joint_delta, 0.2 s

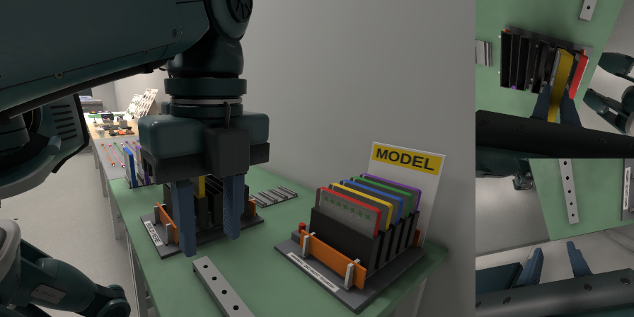R joints 93 105 -71 129 -77 108 -65, 251 -427 214, 0 0 -100, 100 1 0, 40. L joints 114 0 -99 90 -65 82 -3, 369 -87 205, 0 0 -100, -100 -1 0, 16. Torso joints 348. Base. Camera 154 -623 358, 53 80 -28, 84 -55 1

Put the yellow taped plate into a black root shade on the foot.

L479497481512478475510484 B500500500
